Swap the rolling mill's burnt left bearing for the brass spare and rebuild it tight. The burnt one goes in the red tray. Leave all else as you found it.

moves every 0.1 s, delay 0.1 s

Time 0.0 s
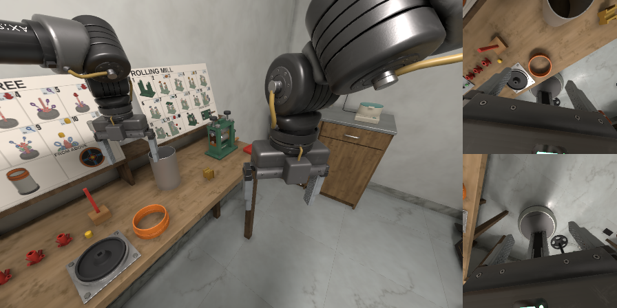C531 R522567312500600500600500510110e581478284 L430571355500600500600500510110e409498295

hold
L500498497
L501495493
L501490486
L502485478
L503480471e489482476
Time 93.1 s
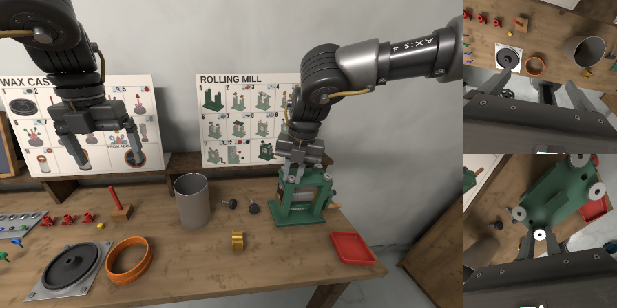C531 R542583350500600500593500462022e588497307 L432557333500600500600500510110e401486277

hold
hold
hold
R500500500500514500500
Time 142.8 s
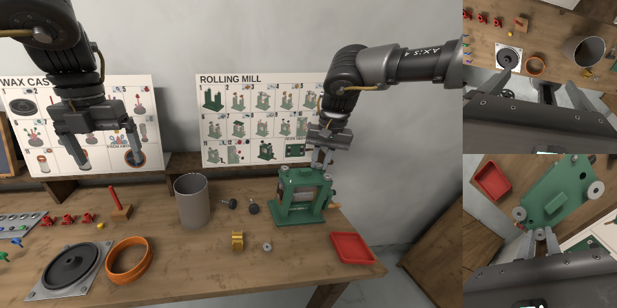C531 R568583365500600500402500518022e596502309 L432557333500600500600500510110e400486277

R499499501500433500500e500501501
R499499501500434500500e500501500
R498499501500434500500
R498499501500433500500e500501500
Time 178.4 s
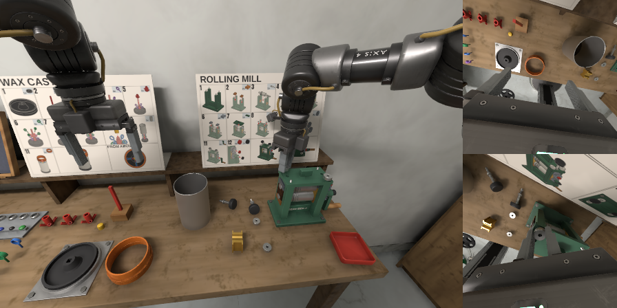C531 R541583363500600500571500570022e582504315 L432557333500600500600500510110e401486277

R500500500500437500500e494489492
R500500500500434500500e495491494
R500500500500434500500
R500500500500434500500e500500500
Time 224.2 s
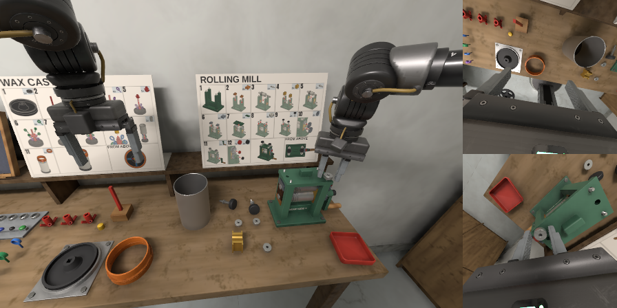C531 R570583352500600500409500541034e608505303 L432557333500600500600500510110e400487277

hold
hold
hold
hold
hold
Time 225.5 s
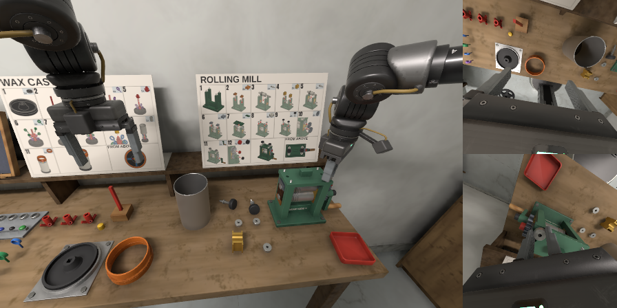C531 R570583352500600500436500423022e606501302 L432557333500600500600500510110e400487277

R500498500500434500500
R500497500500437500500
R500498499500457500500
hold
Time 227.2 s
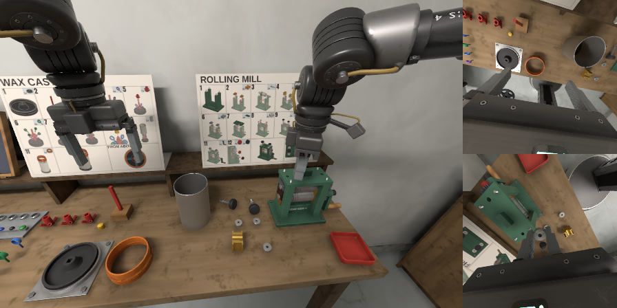C531 R540573341501600500463500407022e591495304 L432557333500600500600500510110e401487277

R470556489500541501500e483530532
R479563493500542501500e485535533
R485567495500543501500e487540532
R491565497501540501500
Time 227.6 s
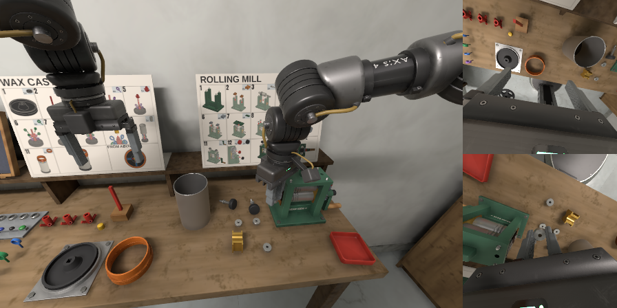C531 R527593336501600500420500440022e583505316 L432557333500600500600500510110e400487277

R495563497500537500500
R498554498500527500500
R499543499500516500500
R499528500
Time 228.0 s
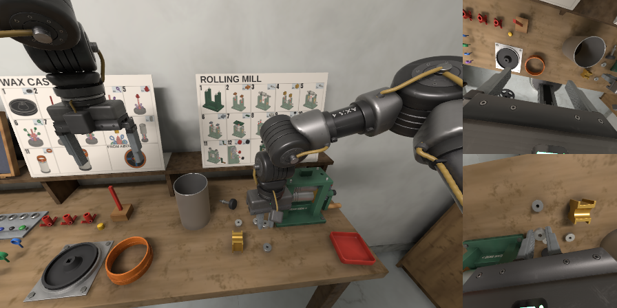C531 R524617335500600499401500485022e579522326 L432557333500600500600500510110e400487277

R500517500
R500509500
R500506500501500500512
hold
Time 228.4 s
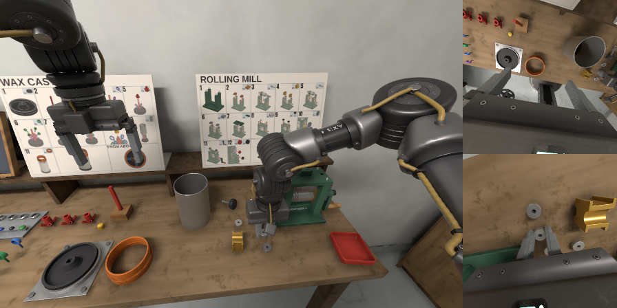C531 R524626335500600500401500490022e578528329 L432557333500600500600500510110e400487277

R500502500
hold
hold
hold
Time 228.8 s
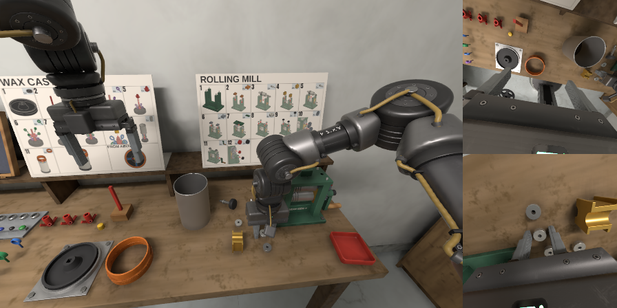C531 R524627335500600501401500490034e578529329 L432557333500600500600500510110e400487277

R500489500
R500477500500499500500e503481492
R501462500500492500500e505470486
R502452500499484500500e507465482
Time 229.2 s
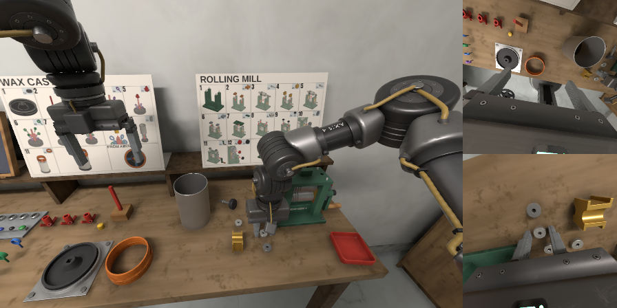C531 R524623335500600501401500490034e578526328 L432557333500600500600500510110e400487277

R504442502499472500500e510460478
R507438505500463500500e511459474
R511438508500458500500e511460471
R516439512500456500500
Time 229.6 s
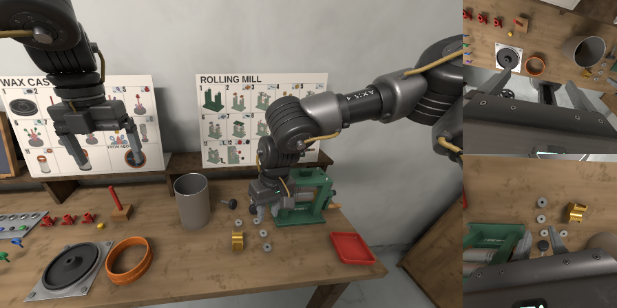C531 R525602336500600500409500458034e582511320 L432557333500600500600500510110e400487277

R524444517499456500500
R531451522500456499500
R540463528500457499500
R545473532500457500500
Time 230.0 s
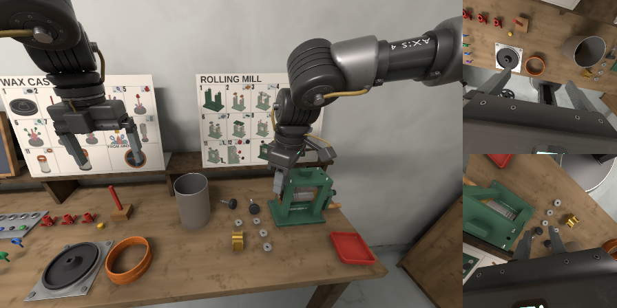C531 R536578343500600500454500411034e588497307 L432557333500600500600500510110e400487277

R545487532500461500500e508492489
R541497529500466499500
R530510521500477499500
R518521513500486499500
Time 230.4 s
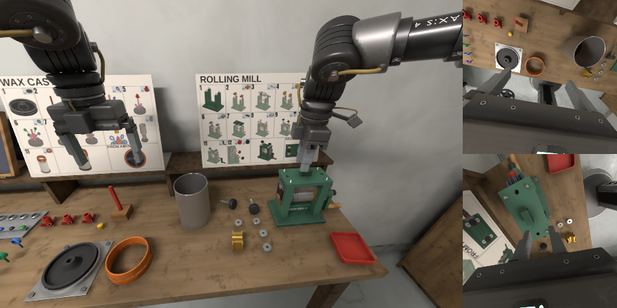C531 R552573355500600500502500400034e591495304 L432557333500600500600500510110e400487277

R509526506
R503525502
R500518500
R499511500501500500466e506509506
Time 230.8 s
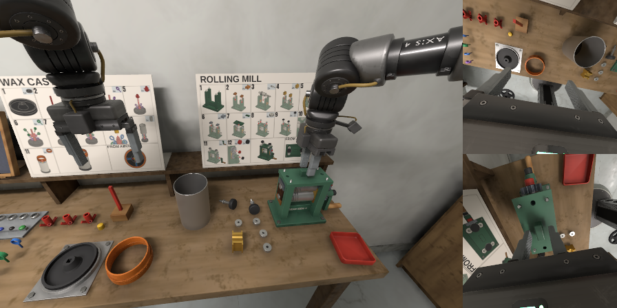C531 R556583357500600500509500400034e593500308 L432557333500600500600500510110e400487277

hold
R500502500
hold
hold
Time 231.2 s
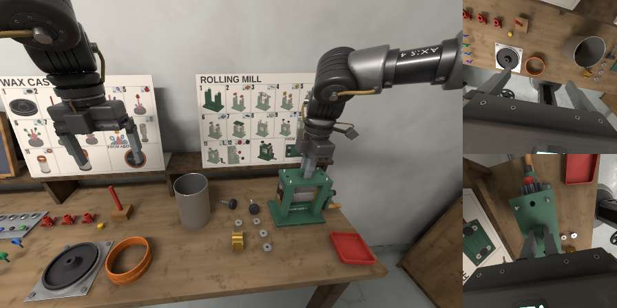C531 R555585357500600500510500400016e595502309 L432557333500600500600500510110e400487277

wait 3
R500496500
R501491499
R501482499
R499472497
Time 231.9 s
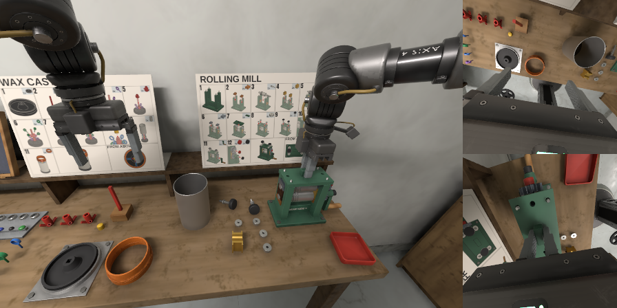C531 R556584357500600500510500400016e595501308 L432557333500600500600500510110e400487277

R498467488
R496468476
R493472462
R492479453
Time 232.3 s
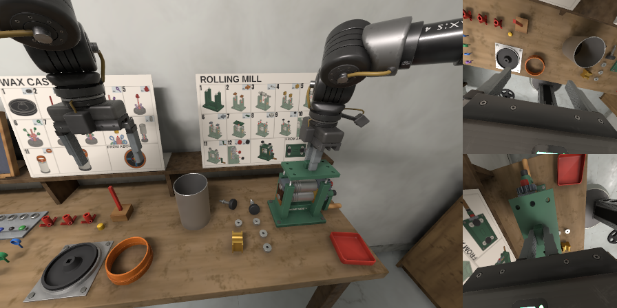C531 R555573351500600501509501400016e594496303 L432557333500600500600500510110e400487277

R492496454
R494515460
R495538470e516515506
R496554478e511523517
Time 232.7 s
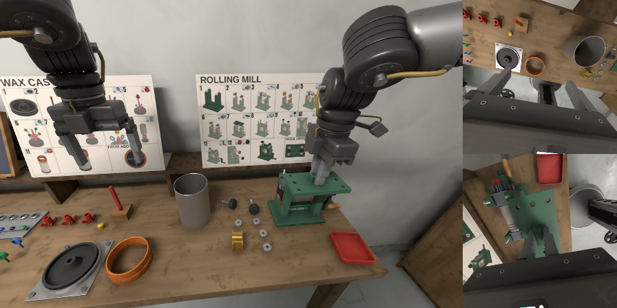C531 R552575335500600501510501400016e602494298 L432557333500600500600500510110e400487277

R497563485e506529525
R498563489e503532528
R498564492e498534530
R499562494e495536530
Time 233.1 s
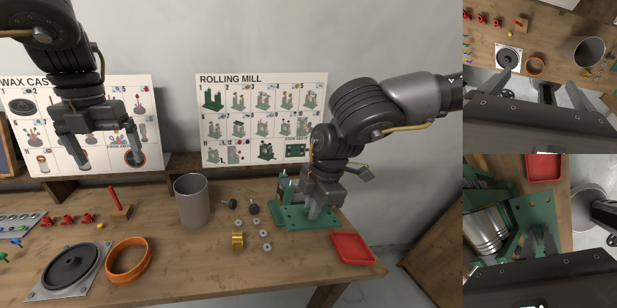C531 R551599329500600501510501400016e605505306 L432557333500600500600500510110e400487277

R499554497e493533526
R500541499e497533521
R499526499
R500515498
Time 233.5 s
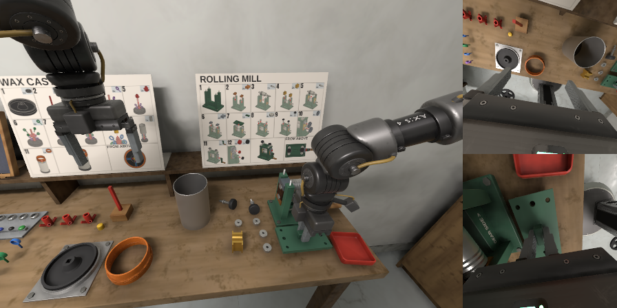C531 R551621329500600500510500400016e603521318 L432557333500600500600500510110e400487277

R500506499
R500505499500500500518
hold
hold
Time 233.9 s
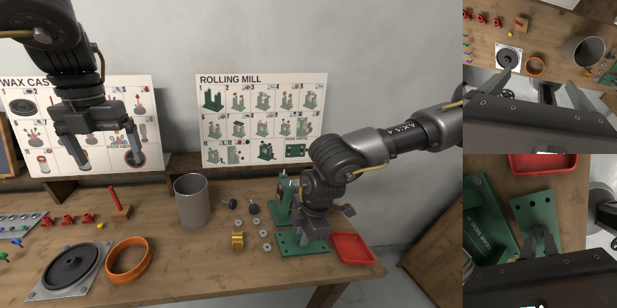C531 R551624329500600500510500400020e603523319 L432557333500600500600500510110e400487277

hold
hold
hold
R500497500
R500493500
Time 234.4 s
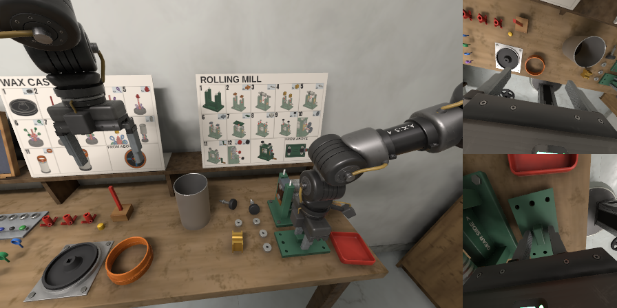C531 R551624329500600500510500400034e603524319 L432557333500600500600500510110e400487277

R500485500
R500477500500500500518
R501464501
R501453503
